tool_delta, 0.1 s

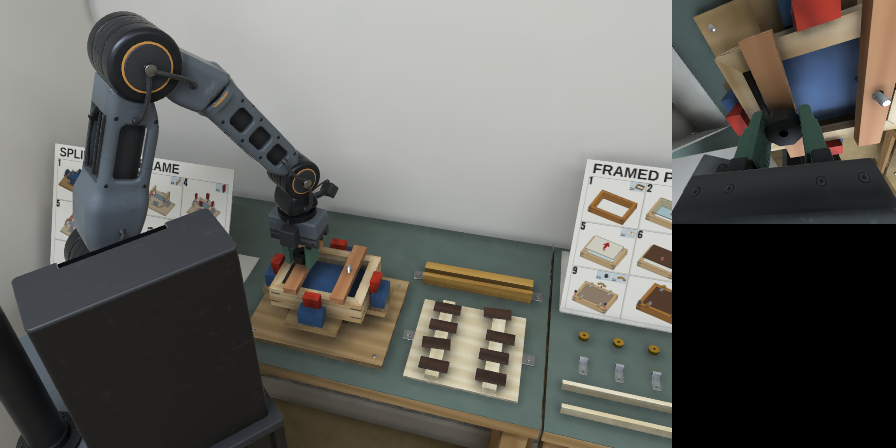R -97 743 863, 0 100 0, 92 0 -40, 33. Base. Camera 882, -3 61 79, 100 4 0

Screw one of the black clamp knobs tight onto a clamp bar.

R500499500500499560467 B500500500
